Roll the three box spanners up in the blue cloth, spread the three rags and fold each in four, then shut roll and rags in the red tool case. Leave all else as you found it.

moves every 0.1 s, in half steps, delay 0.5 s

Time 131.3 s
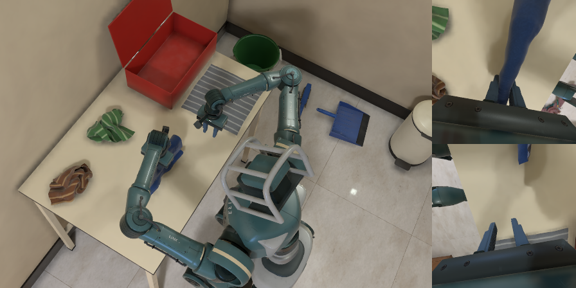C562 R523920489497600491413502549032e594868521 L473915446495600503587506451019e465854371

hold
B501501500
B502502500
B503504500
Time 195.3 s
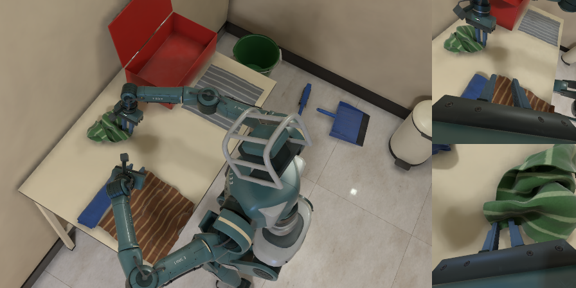C562 R439939501489597480413500550021e519882502 L458900437517571568597500475033e472863328

R497508501500498500495
R500510500
hold
hold
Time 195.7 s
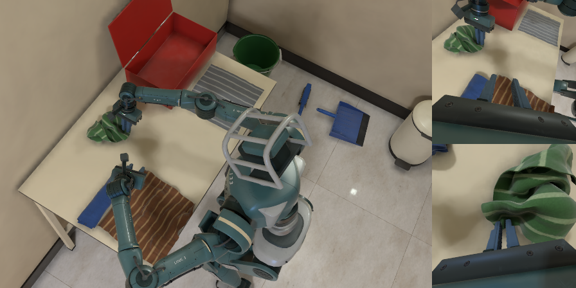C562 R438939501489597480413500549010e517883497 L458900437517571568597500475033e472863328

R500506500 L499498502
R500496500e500492500 L499488502e500488500
R500482500e501478503 L500476500e500474500
R501466498e501464503 L500464500e500464500
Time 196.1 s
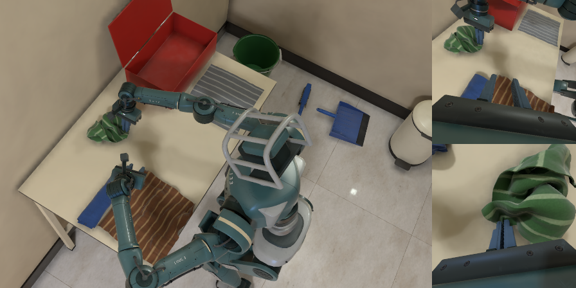C562 R437939501489597480413500549003e516883492 L458900437517571568597500475033e472863328

R500454500e501456503 L500454500e500458500
R500450500e501454503 L500450500e500456500
R500454500e500456500 L500454500e500458500
R500458500e500458500 L500458500e500458500
R500460500e500460500 L500460500e500460500
